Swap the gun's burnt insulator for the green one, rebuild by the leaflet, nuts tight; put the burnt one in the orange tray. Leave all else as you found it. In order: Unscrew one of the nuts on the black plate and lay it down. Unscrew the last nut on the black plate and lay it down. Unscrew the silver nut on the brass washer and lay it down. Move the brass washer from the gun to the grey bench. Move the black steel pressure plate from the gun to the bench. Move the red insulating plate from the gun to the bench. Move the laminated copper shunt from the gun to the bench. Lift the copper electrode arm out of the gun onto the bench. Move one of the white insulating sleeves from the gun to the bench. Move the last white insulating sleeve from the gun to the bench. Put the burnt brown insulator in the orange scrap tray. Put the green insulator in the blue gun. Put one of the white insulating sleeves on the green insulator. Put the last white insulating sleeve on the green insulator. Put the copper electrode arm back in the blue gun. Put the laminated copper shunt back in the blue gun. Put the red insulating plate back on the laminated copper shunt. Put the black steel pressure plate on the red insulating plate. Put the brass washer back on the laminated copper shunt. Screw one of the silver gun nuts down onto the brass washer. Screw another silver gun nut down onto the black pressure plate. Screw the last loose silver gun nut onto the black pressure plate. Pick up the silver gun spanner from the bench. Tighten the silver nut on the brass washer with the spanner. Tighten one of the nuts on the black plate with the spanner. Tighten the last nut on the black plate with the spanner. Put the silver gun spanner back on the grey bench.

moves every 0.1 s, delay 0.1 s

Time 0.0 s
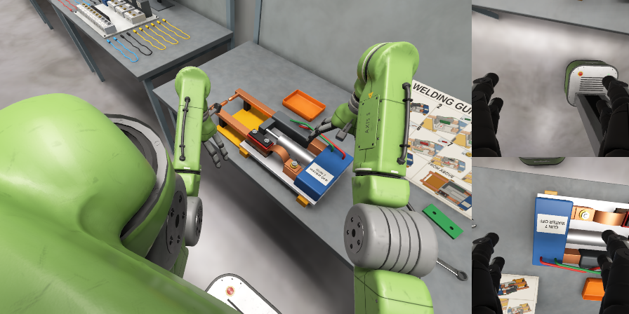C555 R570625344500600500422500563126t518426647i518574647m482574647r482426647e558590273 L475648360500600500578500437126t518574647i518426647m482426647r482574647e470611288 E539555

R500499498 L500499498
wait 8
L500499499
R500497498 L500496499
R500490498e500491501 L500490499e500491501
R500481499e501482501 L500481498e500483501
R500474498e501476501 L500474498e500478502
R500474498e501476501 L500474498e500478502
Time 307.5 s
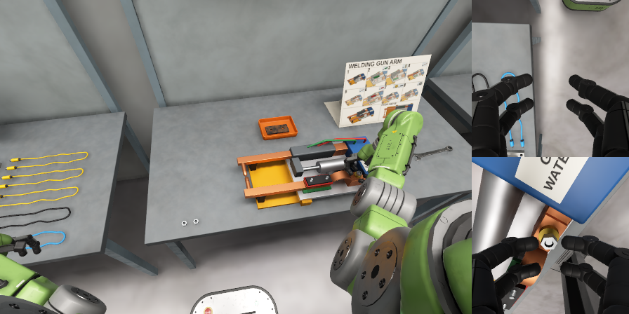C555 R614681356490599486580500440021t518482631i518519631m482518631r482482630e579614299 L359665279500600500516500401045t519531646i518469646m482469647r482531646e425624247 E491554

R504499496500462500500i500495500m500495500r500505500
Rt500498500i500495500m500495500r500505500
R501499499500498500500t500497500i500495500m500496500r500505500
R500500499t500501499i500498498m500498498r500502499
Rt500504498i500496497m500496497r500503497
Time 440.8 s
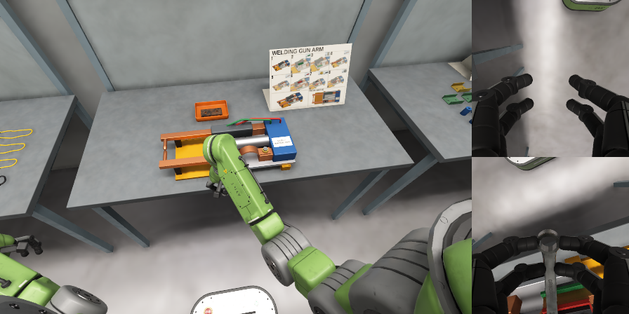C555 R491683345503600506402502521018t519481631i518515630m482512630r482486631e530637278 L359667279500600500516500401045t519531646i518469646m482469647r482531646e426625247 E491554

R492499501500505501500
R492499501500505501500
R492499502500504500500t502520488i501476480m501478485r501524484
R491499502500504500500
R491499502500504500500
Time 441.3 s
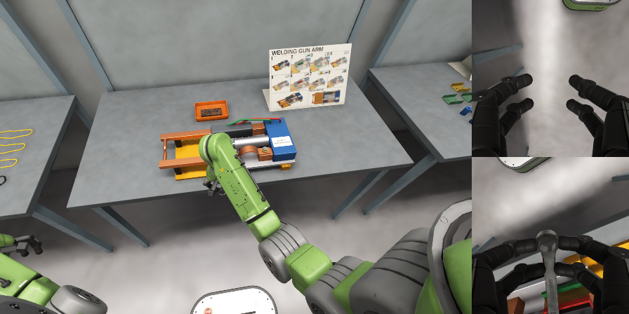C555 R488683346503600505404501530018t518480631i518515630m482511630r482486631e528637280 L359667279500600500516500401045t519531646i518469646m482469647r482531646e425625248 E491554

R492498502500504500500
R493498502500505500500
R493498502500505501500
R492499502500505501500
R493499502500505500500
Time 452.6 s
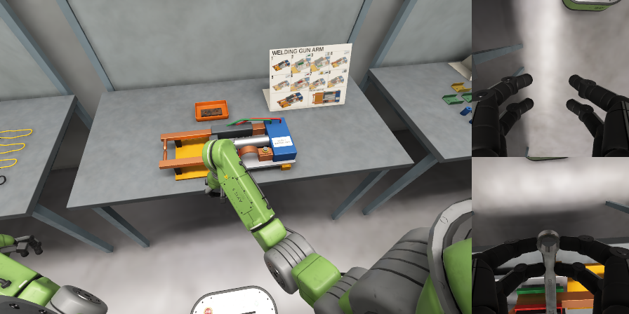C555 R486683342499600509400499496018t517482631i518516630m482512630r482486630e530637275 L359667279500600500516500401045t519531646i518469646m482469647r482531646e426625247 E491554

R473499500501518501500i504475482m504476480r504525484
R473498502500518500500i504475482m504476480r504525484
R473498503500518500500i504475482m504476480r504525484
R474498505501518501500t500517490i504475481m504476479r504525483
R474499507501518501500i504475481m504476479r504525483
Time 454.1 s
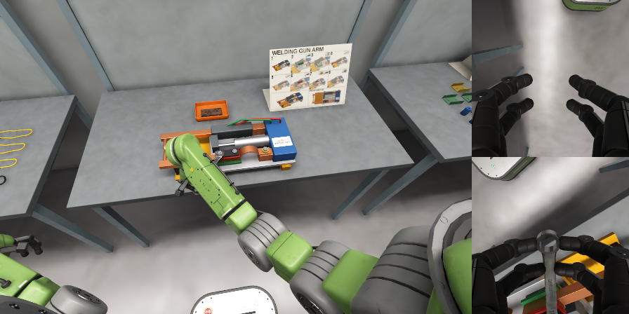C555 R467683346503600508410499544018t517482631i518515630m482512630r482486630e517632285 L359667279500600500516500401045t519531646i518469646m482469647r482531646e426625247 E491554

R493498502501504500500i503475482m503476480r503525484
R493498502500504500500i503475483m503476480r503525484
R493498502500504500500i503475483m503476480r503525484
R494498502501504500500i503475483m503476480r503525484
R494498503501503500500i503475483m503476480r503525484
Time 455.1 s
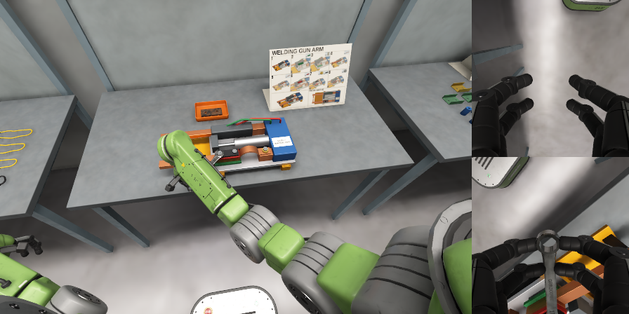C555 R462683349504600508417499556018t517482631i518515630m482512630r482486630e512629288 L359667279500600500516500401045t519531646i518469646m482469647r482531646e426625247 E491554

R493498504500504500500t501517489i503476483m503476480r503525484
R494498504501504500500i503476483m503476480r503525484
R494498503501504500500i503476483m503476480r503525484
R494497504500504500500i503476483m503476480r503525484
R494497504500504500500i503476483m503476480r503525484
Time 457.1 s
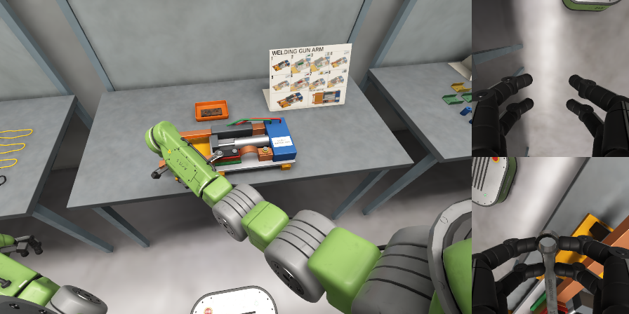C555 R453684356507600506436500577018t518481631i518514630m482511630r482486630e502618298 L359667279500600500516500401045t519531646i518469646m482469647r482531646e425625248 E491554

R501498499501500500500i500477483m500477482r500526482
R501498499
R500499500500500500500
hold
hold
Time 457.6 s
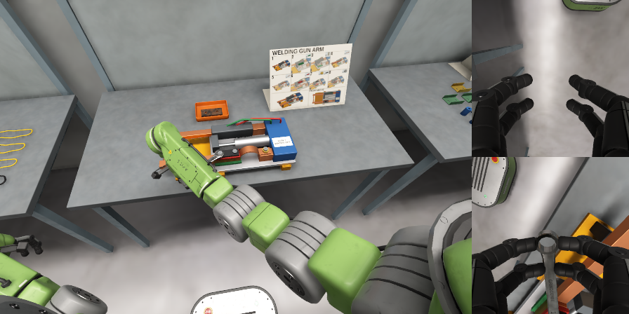C555 R454684356506600506436499577018t518481631i518514630m482512630r482486630e504620296 L359667279500600500516500401045t519531646i518469646m482469647r482531646e426625247 E491554

hold
R500496499500498500500
R501497498500495500500
R499497496
R497498493
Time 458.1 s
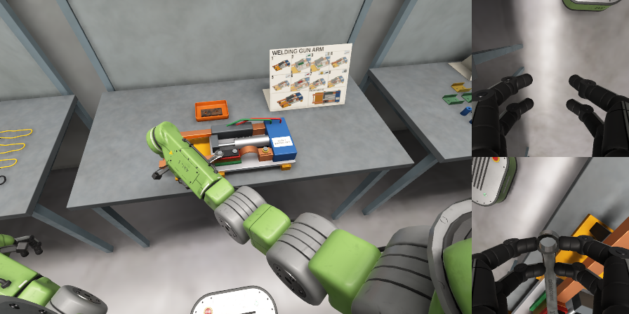C555 R454683355506600507433499574018t518482631i518515630m482512630r482486630e505621295 L359667279500600500516500401045t519531646i518469646m482469647r482531646e426625247 E491554

R494497490
R491497486
R490496485
R490494485
R494485491501499499500
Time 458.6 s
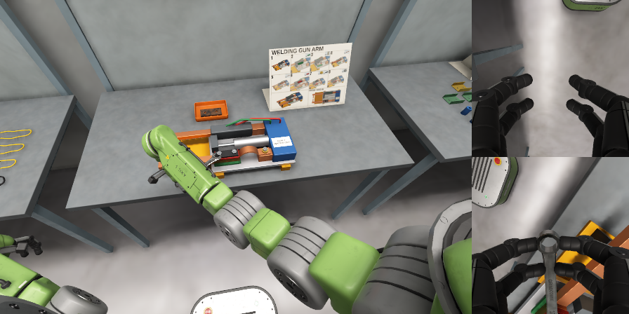C555 R451683350505600506433499574018t518482630i518516630m482512630r482486630e503621292 L359667278500600500516500401045t519531646i518469646m482469647r482531646e425625246 E491554

R501476497
R513467501500496500500
R525465502499491500500
R544475501499483499500
R559489500498476499500
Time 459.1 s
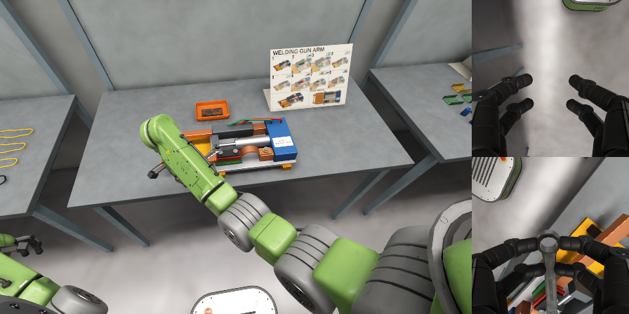C555 R457669350504600507426498568018t518482630i518516630m482512630r482486630e507622292 L359667279500600500516500401045t519531646i518469646m482469647r482531646e427625247 E491554

R568498499498472499500
R569499499498471499500
R569500500497471499500
R569501500497472498500
R570501501498472498500
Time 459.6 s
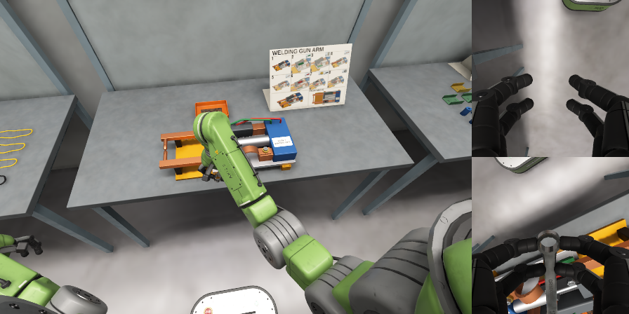C555 R490668350501600505403499525018t518482630i518516630m482512630r482486630e526629285 L359667279500600500516500401045t519531646i518469646m482469647r482531646e426625247 E491554

R570500500498471499500
R569499500498471499500
R569500500498472499500
R570500500498472499500
R569500500498471499500
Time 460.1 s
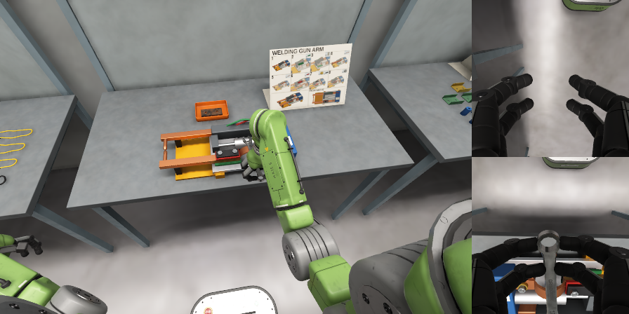C555 R524668351499600502403499476018t518482630i518516630m482512630r482486630e540629278 L359667279500600500516500401045t519531646i518469646m482469647r482531646e426625247 E491554

R569500500499471499500
R569500499500470499500
R569500499500470499500t501517490i500475483r500525483
R570500499500470498500
R569499500501470499500
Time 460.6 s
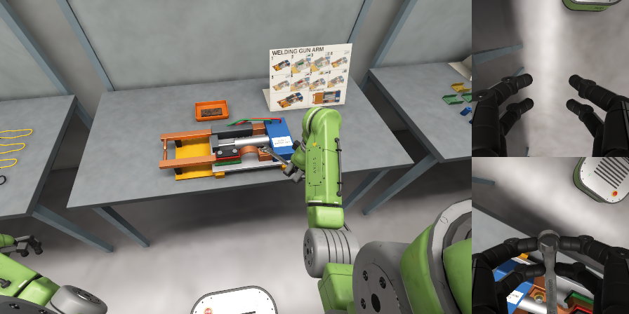C555 R561668351499600499431499427018t519482630i518516630m482512630r482486630e551624277 L359667279500600500516500401045t519531646i518469646m482469647r482531646e426625247 E491554

R569499500501470499500
R569499499501470499500
R569499499501470499500
R569499499501470499500
R569500499501470499500
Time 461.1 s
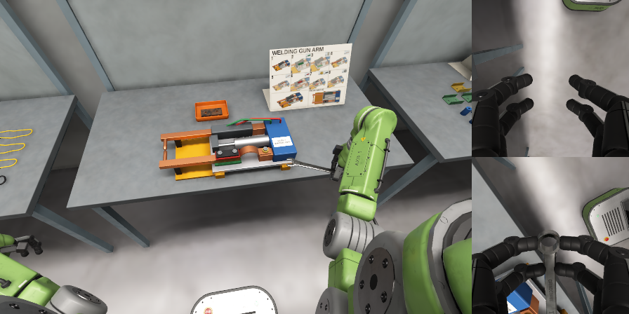C555 R595668351499600500477500403018t519482630i518516630m482512630r482486630e563618282 L359667279500600500516500401045t519531646i518469646m482469647r482531646e426625247 E491554

R569500499501470499500
R565499499500472499500
R555498499500476499500
R542498498501482500500
R524499498501489500500
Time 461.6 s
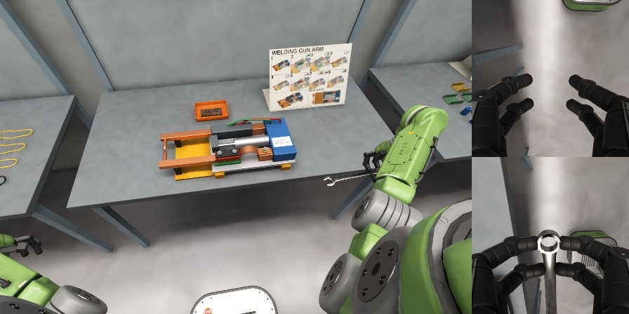C555 R624668351499600499521500402018t519482630i518516630m482512630r482486630e577611290 L359667279500600500516500401045t519531646i518469646m482469647r482531646e425625247 E491554

R509499498
Ri501475482
hold
hold
hold
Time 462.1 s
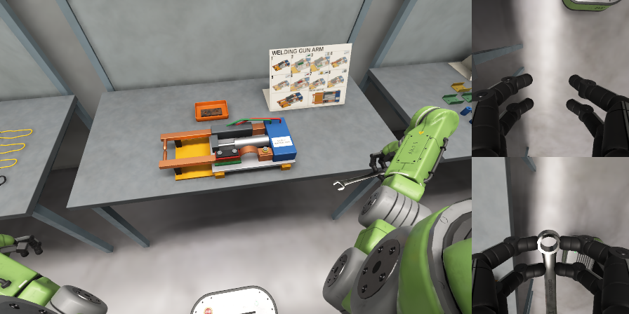C555 R627668351500600500525500403018t519482630i518516630m482512630r482486630e579610291 L359667279500600500516500401045t519531646i518469646m482469647r482531646e426625247 E491554

hold
R499499499
hold
hold
hold
Ri501474481m501477482r501525483 B502499500
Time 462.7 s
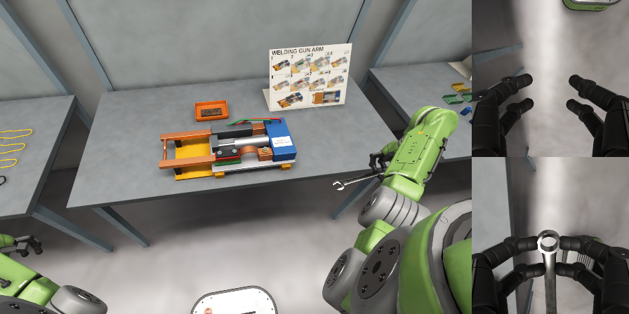C555 R627668351500600500525500403018t519482630i518516630m482512630r482486630e579611290 L359667279500600500516500401045t519531646i518469646m482469647r482531646e425625247 E491554

B508496500
B516491500
B525485500
Re499494499 B533480500
B541476500
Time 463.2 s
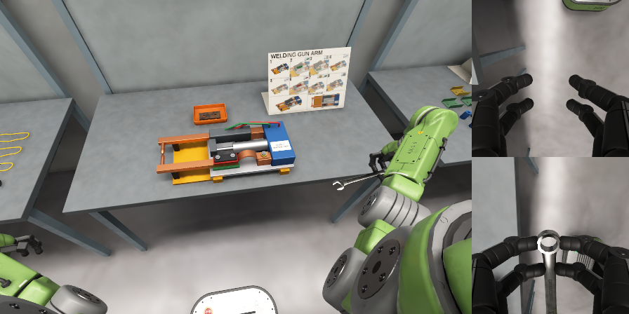C554 R627668352500600501525501403018t519482630i518516630m482512630r482486630e579611291 L359667280501600501516500401045t519531646i518469646m482469647r482531646e426625248 E491554

B548473500
B552470500
Ri501474481m501477482r501525483 B556468500
Ri501474481m501477482r501525483 B558466500
Ri501474481m501477482r501525483 B560466500
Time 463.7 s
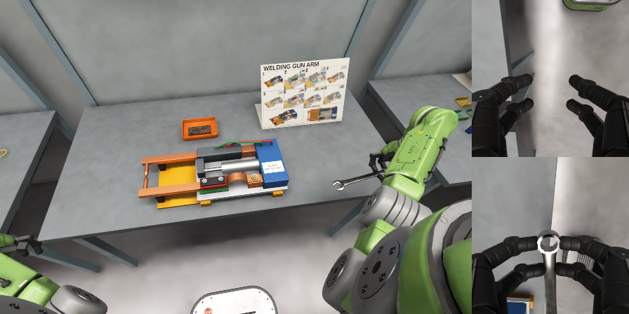C555 R627668351500600500525500403018t519482630i518516630m482512630r482486630e578610287 L359667279500600500516500401045t519531646i518469646m482469647r482531646e424625244 E491554

Ri501474481m501477482r501525483 B559466500
Ri501474481m501477482r501525483 B559466499
Ri501474481m501477482r501525483 B555468499
Ri501474481m502477482r502525483 B551471500
Ri502474481m502477482r502525483 B545474501
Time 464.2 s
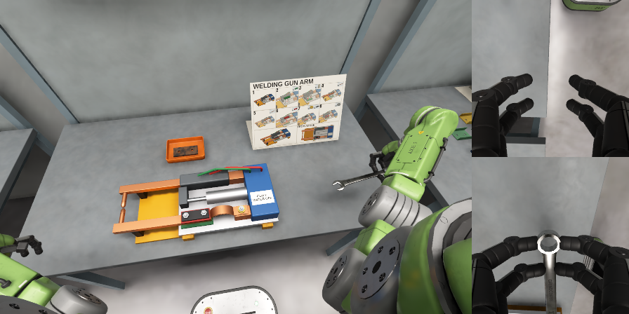C555 R626669350500600500525500403018t519482630i518516630m482512630r482486630e578610289 L358666278500600500516500401045t519531646i518469646m482469647r482531646e425625246 E491554

Ri502474481m502477482r502525483 B539478500
Ri502474481m502477482r502525483 B531482500
Ri502474481m502477482r502525483 B523487500
Ri502474481m502477482r502525483 B514491500
Ri502474480m502477482r502525483
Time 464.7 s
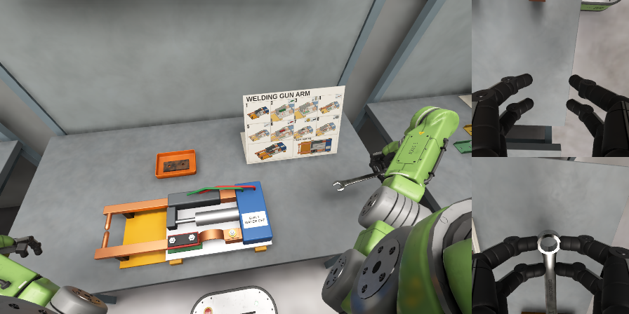C555 R626669350500600500525500403018t519482630i518516630m482512630r482486630e578610288 L358666278500600500516500401045t519531646i518469646m482469647r482531646e425625245 E491554

Ri502474480m502477482r502525483
Ri502474480m502477482r502525483
Ri502474480m502477482r502525483
Ri502474480m502477482r502525483
Ri502474480m502477482r502525483
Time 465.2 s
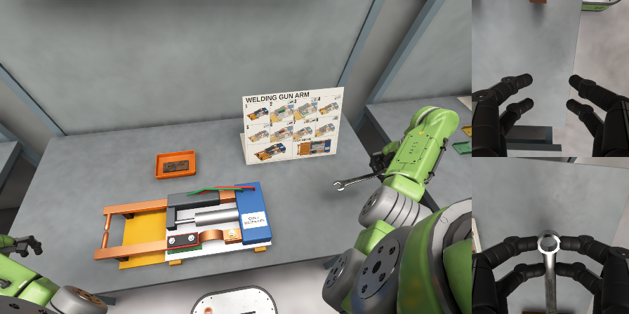C555 R627668351500600500525500403018t519482630i518516630m482512630r482486630e579610291 L359667279500600500516500401045t519531646i518469646m482469647r482531646e426625248 E491554

Ri502474480m502477482r502525483
Ri502474480m502477482r502525483
Ri502474480m502477482r502525483
Ri502474480m502477482r502525483
Ri502474480m502477482r502525483
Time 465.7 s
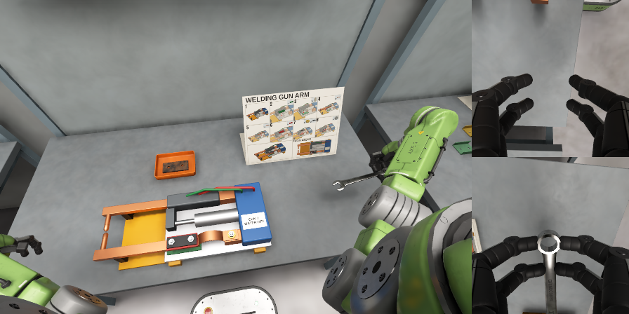C555 R626668351500600500525500403018t519482630i518516630m482512630r482486630e579610290 L359667279500600500516500401045t519531646i518469646m482469647r482531646e425625247 E491554

R499506499t499516490i502474480m502477482r502525483
R499518499500500501500i502474480m502477482r502525483
R499533499499501502500i502474480m502477482r502525483
R500546498499501503500t501516491i502474480m502477481r502525483
R500551498i502474480m502477481r502525483
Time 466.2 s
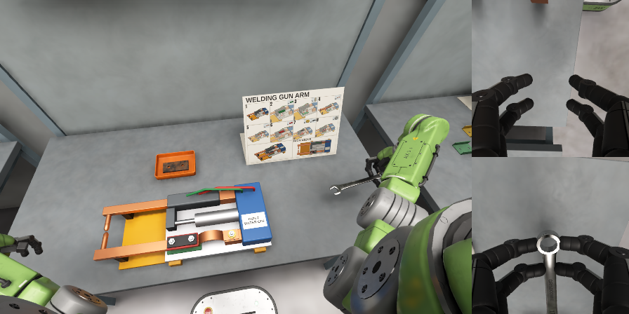C555 R626681351497600499524499403018t517482630i518515630m482512630r482486630e580614291 L359667279500600500516500401045t519531646i518469646m482469647r482531646e426625247 E491554

R500550498500501502500i502474480m502477481r502525483
R500545498i502474480m502477482r502525483
R500541498i502474480m502477482r502525483
R499535498i502474480m502477482r502525483
R500525499i502474480m502477482r502525483
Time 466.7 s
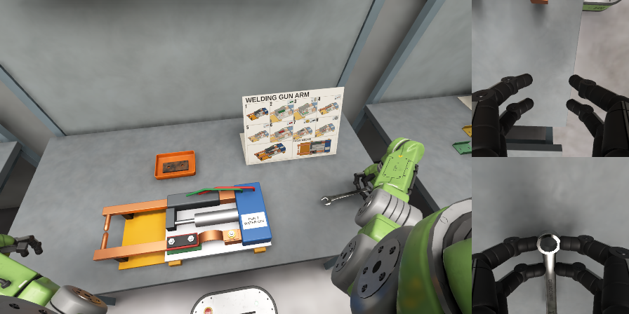C555 R626704350495600498523499403018t519482630i518516630m482512630r482486630e582620294 L359667279500600500516500401045t519531646i518469646m482469647r482531646e425625247 E491554

R500518499i502474480m502477482r502525483
R500514499i502475481m502478483r502524484
R500511499501500499500t500508496i501487492m501488493r501513493
Rt500499500i500499500m500499500r500501500
Ri500501500m500501500r500499500
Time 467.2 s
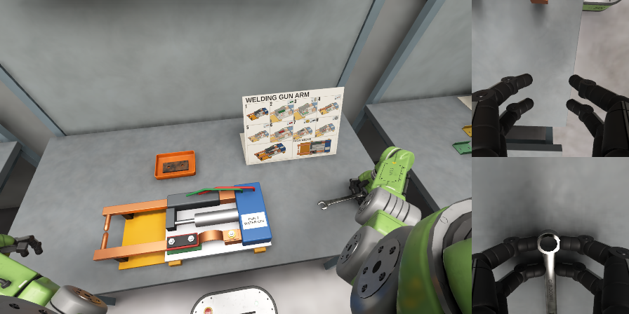C555 R626711350496600499523500403018t519482631i518516630m482512630r482486630e583621295 L359667279500600500516500401045t519531646i518469646m482469647r482531646e425625247 E491554

Rt500499499i500501500m500501500r500498500
Rt500499499i500502499m500502500r500498500
Rt500497499i500503499m500504500r500497500
Rt500491499i500509499m500514500r500488500
Rt500491501i500510500m500514500r500488500
Rt500496501i500507501
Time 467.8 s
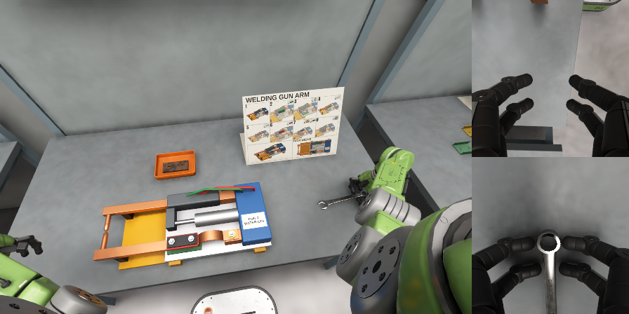C555 R626711350496600499523500403037t519472630i518525630m482524630r482476630e583621295 L359667279500600500516500401045t519531646i518469646m482469647r482531646e425625247 E491554

Rr500496500
Rt500501501
Rt500501499
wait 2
R499498499
R499491499
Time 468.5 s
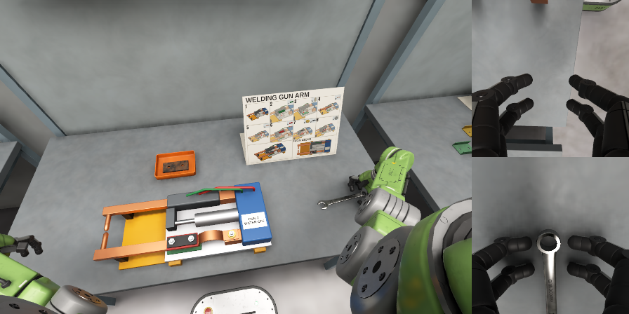C555 R626711350496600499523500403039t519472630i518528631m482528630r482472630e583621295 L359667279500600500516500401045t519531646i518469646m482469647r482531646e425625247 E491554

R500481499t500497500i500503500m500503500r500497500
R500472499t500493505i500509506m500508506r500492506
R500464499t500490508i500510508m500509508r500491508
R499454499t500493507
R500443499r500497503
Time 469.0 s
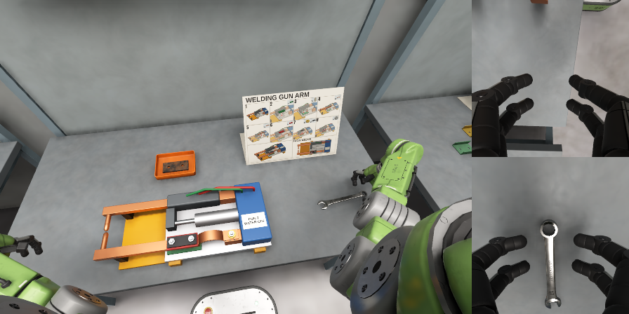C555 R626696350497600500523500403059t519463638i518538638m482537638r482463638e580619292 L359667279500600500516500401045t519531646i518469646m482469647r482531646e425625247 E491554

R500439499t500498502
R500441499
R500452499t500500499
R500465499t500501499
R500481499
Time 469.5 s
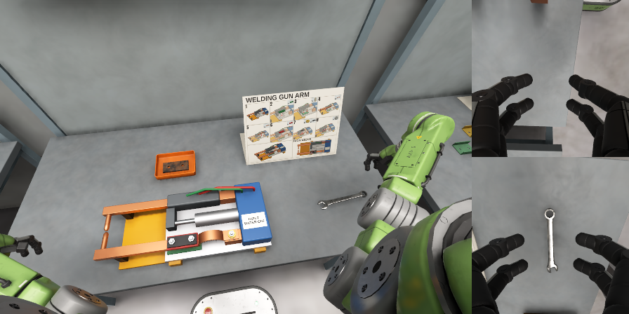C555 R626670350497600500523500403060t519462638i518538639m482538638r482462639e580611291 L359667279500600500516500401045t519531646i518469646m482469647r482531646e426625247 E491554

hold
hold
hold
hold
hold
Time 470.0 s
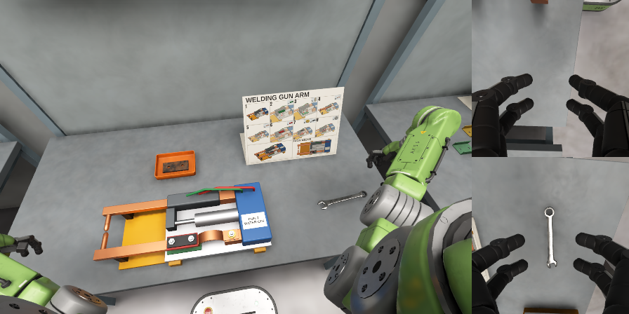C555 R626668350496600499523500403060t519462639i518538639m482538638r482462639e580610291 L359667279500600500516500401045t519531646i518469646m482469647r482531646e425625247 E491554

hold
hold
hold
hold
hold
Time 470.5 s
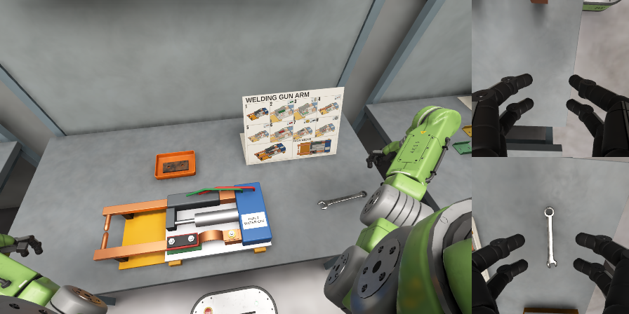C555 R626668350496600499523500403060t519462639i518538639m482538638r482462639e580610291 L359667279500600500516500401045t519531646i518469646m482469647r482531646e425625247 E491554

done
